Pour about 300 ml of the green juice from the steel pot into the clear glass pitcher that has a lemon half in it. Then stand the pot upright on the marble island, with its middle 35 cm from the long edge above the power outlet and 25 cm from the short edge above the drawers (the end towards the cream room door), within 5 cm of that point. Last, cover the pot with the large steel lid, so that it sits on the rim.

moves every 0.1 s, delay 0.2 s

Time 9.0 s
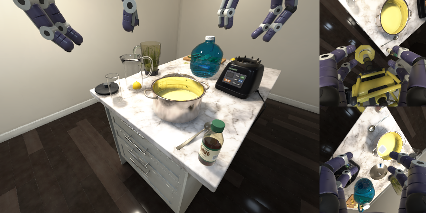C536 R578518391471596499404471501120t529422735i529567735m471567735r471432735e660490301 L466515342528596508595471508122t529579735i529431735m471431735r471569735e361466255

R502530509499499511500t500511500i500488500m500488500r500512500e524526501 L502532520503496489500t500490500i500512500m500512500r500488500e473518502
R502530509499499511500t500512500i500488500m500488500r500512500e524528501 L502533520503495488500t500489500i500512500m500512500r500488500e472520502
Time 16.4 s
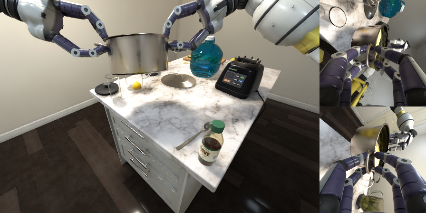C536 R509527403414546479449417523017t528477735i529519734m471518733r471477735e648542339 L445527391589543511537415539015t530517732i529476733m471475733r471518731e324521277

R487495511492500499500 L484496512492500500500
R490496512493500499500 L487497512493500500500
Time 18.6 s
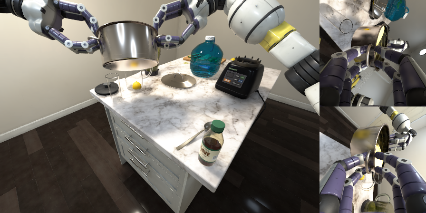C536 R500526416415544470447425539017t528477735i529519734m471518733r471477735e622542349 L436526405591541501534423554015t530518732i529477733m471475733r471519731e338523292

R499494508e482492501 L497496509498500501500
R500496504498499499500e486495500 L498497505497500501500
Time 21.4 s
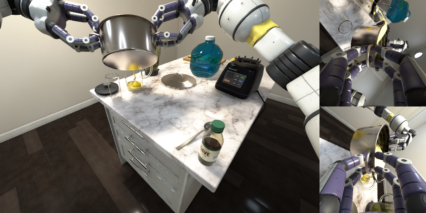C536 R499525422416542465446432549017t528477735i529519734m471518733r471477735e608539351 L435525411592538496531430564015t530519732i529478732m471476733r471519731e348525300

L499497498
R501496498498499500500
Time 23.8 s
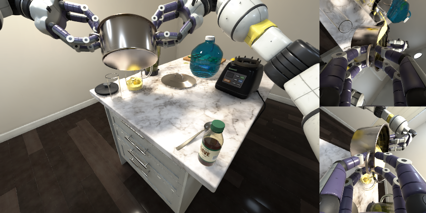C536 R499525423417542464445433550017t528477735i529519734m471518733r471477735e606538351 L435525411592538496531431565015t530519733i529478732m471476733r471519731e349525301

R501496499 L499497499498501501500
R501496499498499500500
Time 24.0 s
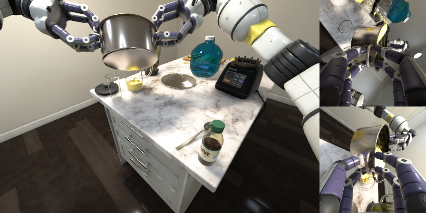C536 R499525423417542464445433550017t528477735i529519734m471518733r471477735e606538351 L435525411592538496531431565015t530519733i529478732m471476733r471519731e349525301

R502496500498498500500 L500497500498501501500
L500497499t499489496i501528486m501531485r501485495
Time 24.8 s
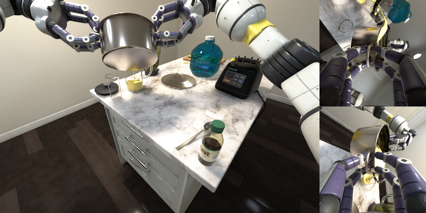C536 R499525423417541463445435551017t528477735i529519734m471518733r471477735e603537352 L434525412592538495531433567015t529519733i529478732m471476733r471519731e351525302

L499497499498501501500
hold
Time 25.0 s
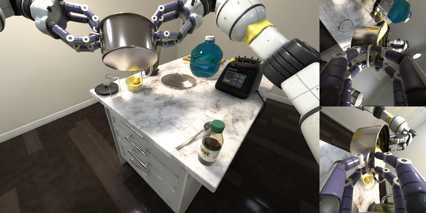C536 R499525423417541463445435552017t528477735i529519734m471518733r471477735e603537352 L434525412593538495531433567015t529519733i529478732m471476733r471519731e350525302

hold
R502496499 L500497498
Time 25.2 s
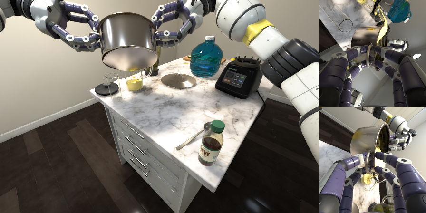C536 R499525423417541463445435552017t528477735i529519734m471518733r471477735e603537352 L434525412593537495531433568015t529519733i529478732m471476733r471519731e351525302

hold
hold
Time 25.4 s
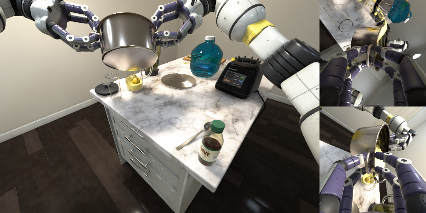C536 R499525423417541463445435552017t528477735i529519734m471518733r471477735e603537352 L434525412593537495531433568015t529519733i529478732m471476733r471519731e351526303

hold
hold
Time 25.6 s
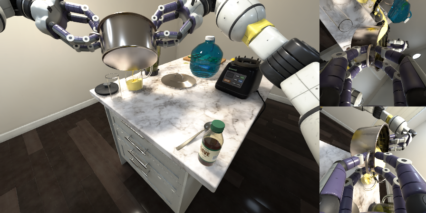C536 R499525424417541462445435552017t528477735i529519734m471518733r471477735e602537352 L434525412593537495531433568015t529519733i529478732m471476733r471519731e351526303

R501497497500499501500 L499497497501501502500
R502497495502499501500 L500497495503501502500
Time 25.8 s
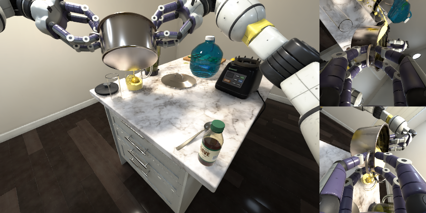C536 R499525424417541462445435552017t528477735i529519734m471518733r471477735e602537352 L434525412593537495531433568015t529519733i529478732m471476733r471519731e351526302

R503496494504498501500 L501497494504501502500
L500497495503501502500
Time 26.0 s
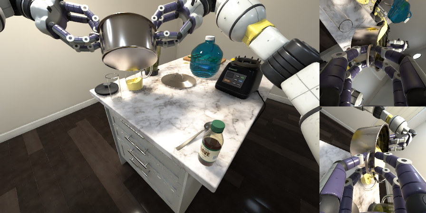C536 R499525423417541463445434552017t528477735i529519734m471518733r471477735e603537352 L434525412592538495531432567015t529519733i529478732m471476733r471519731e350525302

R502496498500499501500
hold
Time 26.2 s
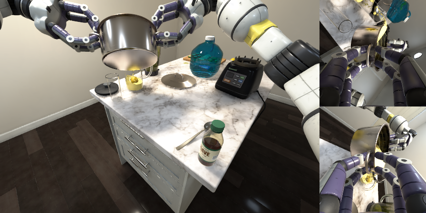C536 R499525422417542464445432548017t528477735i529519734m471518733r471477735e607538352 L435525411592538497531430564015t529519733i529478732m471476733r471519731e347525300

L499498499
hold
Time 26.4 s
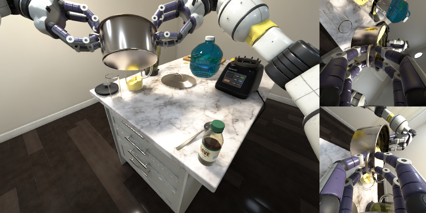C536 R499525422416542465445432549017t528477735i529519734m471518733r471477735e608539351 L435525411592539497531430564015t529519733i529478732m471476733r471519731e347525300

hold
hold
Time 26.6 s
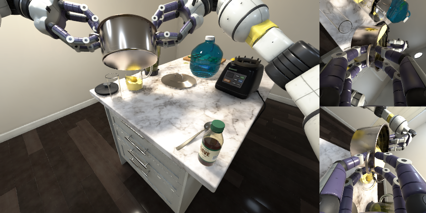C536 R499525422416542464445432549017t528477735i529519734m471518733r471477735e607539351 L435525411592538497531430564015t529519733i529478732m471476733r471519731e347525300

hold
R502496495502499501500 L500497496502501502500
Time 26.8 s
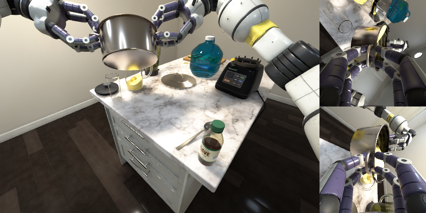C536 R499525422416542464445432549017t528477735i529519734m471518733r471477735e607539351 L435525411592538497531430564015t529519733i529478732m471476733r471519731e347525300

R503496492505499501500 L501497492505501503500
R505495488507499502500e527505495 L503496488507501503500
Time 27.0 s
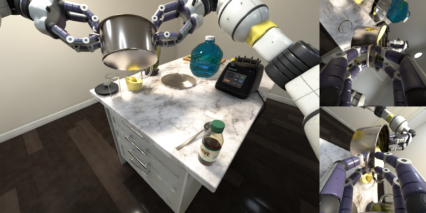C536 R499525422416542465445431548017t528477735i529519734m471518733r471477735e609539351 L435526410592539498531429563015t529519733i529478732m471476733r471519731e347525299

R506495487508498502500e530505494 L504496487509501503500
R507496487509498503500e531507494 L505496487510501504500e485491482
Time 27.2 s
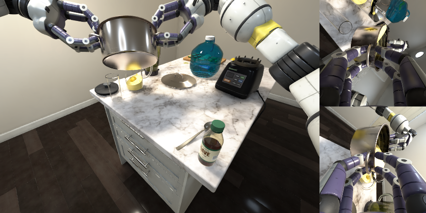C536 R500525420416544468446428544017t528477735i529519734m471518733r471477735e615540351 L435526409592540500532426559015t529519733i529478732m471476733r471519731e343524296

R508496487510498503500e528507492 L505496487510501504500e487494481
R509498486510498502500 L507499486510501504500e489497483
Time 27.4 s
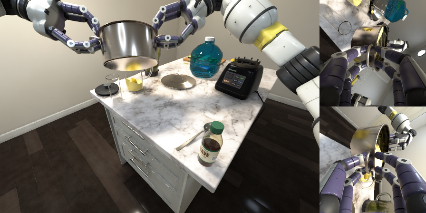C536 R500528419416544470447426540017t528476735i529519734m471518733r471477735e618543350 L436528407591540502533423555015t529519733i529478732m471476732r471519731e340526295

R511495488510498503500 L508497488511500503500
R512494486510498503500 L510496486511501503500
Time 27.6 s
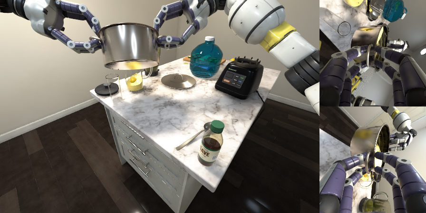C536 R502526416415546475448421532016t528477735i529519734m471518733r471477735e628543348 L437526404590542506535419547015t529519733i529478732m471476732r471519731e335522288

R514496486510499503500 L512496485510501504500
R516498487510499502500 L514499487510501504500
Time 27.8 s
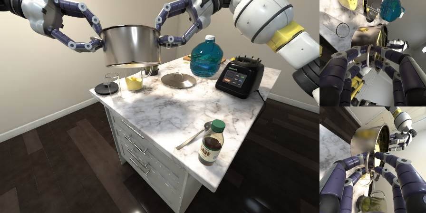C536 R504525413414546478449418526016t528477735i529519734m471518733r471477735e634545346 L440525402590542510535416540015t529519733i529478732m471476732r471519731e331522285

R519500487510498502500 L516500487511501504500
R522499487510498503500 L519500487511501503500
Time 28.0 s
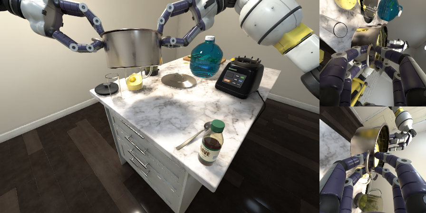C536 R507526411413547483451415519016t528476735i529519734m471518733r471477735e641547344 L442526400589543513537413533015t529519733i529478732m471476732r471519731e328522282

R525500487510499503500e535510483 L523501488510501504500
R532504487510499502500 L529504488510501504500
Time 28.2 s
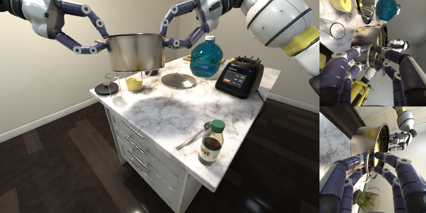C536 R511526409412546486452413512016t528477735i529519734m471518733r471477735e647549341 L446527397589543516538411526015t529519733i529478732m471476732r471519731e326522280

R537506486509499502500 L535507488510501504500e500494496
R539509488507499501500 L537511490507501503500e504494501
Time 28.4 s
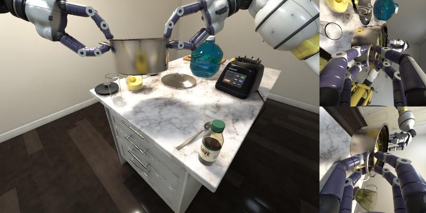C536 R517528406412546491454412505016t528477735i529519734m471518733r471477735e656552337 L452528395588543519540410519015t529519733i529478732m471476732r471519731e325522278

R540513491505499501500 L537514493505501502500e508495506
R540516493 L537517495502501502500e511497511
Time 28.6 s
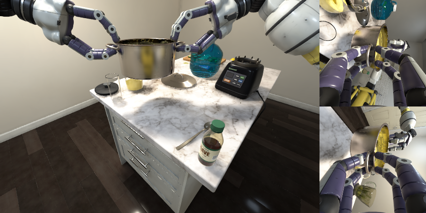C536 R524530404411545494454411500016t528477735i529519734m471518733r471477735e664555332 L460531393588543522541410513015t529519733i529478732m471476732r471519731e325522278

R538520494500499500500 L536521496501501502500e512499513
R536523496 L533524498e513499514
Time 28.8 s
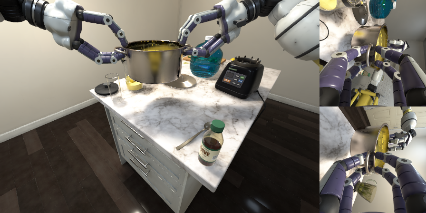C536 R530533403411545496455411498016t528477735i529519734m471518733r471477735e667556330 L465533393588542522541409511015t529519733i529478732m471476732r471519731e325522279

R533525497 L531526498t500489496i500529485m500531485r500485495e513500514
R530528498499499499500 L527530499499501502500e511503513
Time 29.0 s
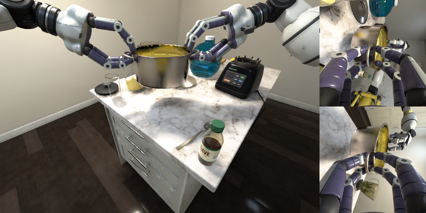C536 R540540402411545496455411498016t528477735i529519734m471518733r471477735e676562323 L475539392588542522541409510015t529519733i529478732m471476732r471519731e328523283

R526531498 L523532500e510505513
R522533498 L519535500e508506511
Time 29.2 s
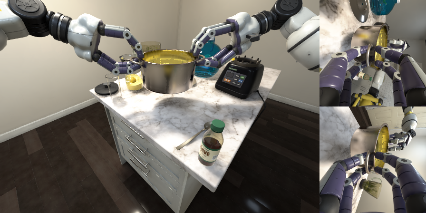C536 R546546402411545496455410498016t528477735i529519734m471518733r471477735e680565319 L481546392588543521541410510015t529519733i529478732m471476732r471519731e330524285

R519535499 L516537500e506508510
R514535500 L512536500e504509508
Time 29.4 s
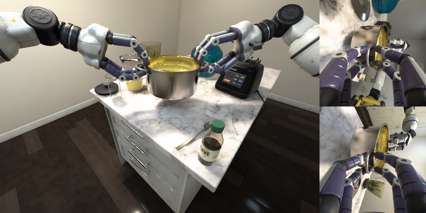C536 R550553401411545496455411499016t528477735i529519734m471518733r471476735e684568316 L485554392588543520542410510015t529519733i529478732m471476732r471519731e332527288

R510533499 L507534499e503509507
R506528499 L503529499e502508505
